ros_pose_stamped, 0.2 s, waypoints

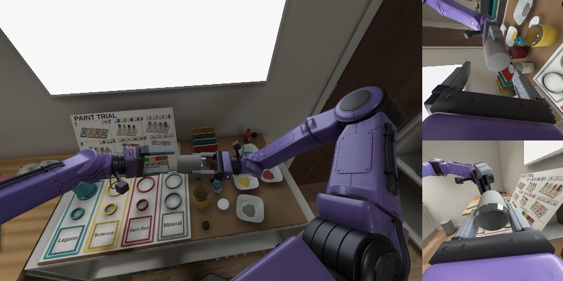R 454 -155 220, 42 90 10, 91 -42 0, 64. L 489 -70 258, -10 -94 -32, 14 31 -94, 94. Base. Camera 122 -39 685, 63 -33 -70, -47 -88 0
right_pose: {position: {x: 0.4536, y: -0.1552, z: 0.2202}, orientation: {x: -0.566, y: -0.361, z: -0.625, w: 0.399}}
right_gripper: {position: 0.0642}
left_pose: {position: {x: 0.4885, y: -0.0702, z: 0.2576}, orientation: {x: 0.088, y: 0.809, z: -0.581, w: 0.002}}
left_gripper: {position: 0.0940}
base: {forward: 0.0000, left: 0.0000, turn_left: 0.000}

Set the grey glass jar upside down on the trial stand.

right_pose: {position: {x: 0.4546, y: -0.1531, z: 0.2243}, orientation: {x: -0.521, y: -0.326, z: -0.668, w: 0.419}}
right_gripper: {position: 0.0560}
